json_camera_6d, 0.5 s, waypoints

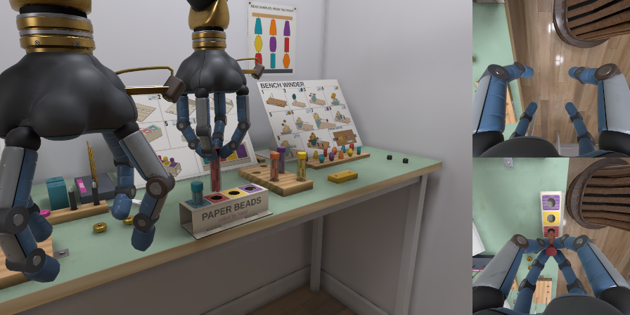R -43 -15 582, 2 97 26, -19 25 -95, 16, tips 0 -18 177, 19 0 177, 0 18 178, -17 0 177. L -158 78 327, 2 97 25, 98 3 -18, 99, tips 0 60 179, 60 0 178, 0 -60 179, -60 0 179. Base. Camera 283, -2 -97 -25
{"right": {"position": [-0.043, -0.015, 0.582], "rotation": [0.981, 0.027, -0.194, -0.195, 0.255, -0.947], "gripper": 0.016, "thumb": [0.000, -0.018, 0.177], "index": [0.019, 0.000, 0.177], "middle": [0.000, 0.018, 0.178], "ring": [-0.017, 0.000, 0.177]}, "left": {"position": [-0.158, 0.078, 0.327], "rotation": [0.185, -0.254, 0.949, 0.982, 0.028, -0.184], "gripper": 0.099, "thumb": [0.000, 0.060, 0.179], "index": [0.060, 0.000, 0.178], "middle": [0.000, -0.060, 0.179], "ring": [-0.060, 0.000, 0.179]}, "base": [0.000, 0.000, 0.000]}

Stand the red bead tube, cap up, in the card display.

{"right": {"position": [-0.041, 0.007, 0.589], "rotation": [0.981, 0.027, -0.194, -0.194, 0.254, -0.948], "gripper": 0.002, "thumb": [0.000, 0.007, 0.160], "index": [-0.018, 0.000, 0.150], "middle": [-0.001, -0.020, 0.150], "ring": [0.019, 0.000, 0.150]}, "left": {"position": [-0.158, 0.078, 0.326], "rotation": [0.185, -0.255, 0.949, 0.983, 0.028, -0.184], "gripper": 0.100, "thumb": [0.000, 0.059, 0.179], "index": [0.060, -0.001, 0.179], "middle": [0.000, -0.059, 0.179], "ring": [-0.060, 0.000, 0.178]}, "base": [0.000, 0.000, 0.000]}
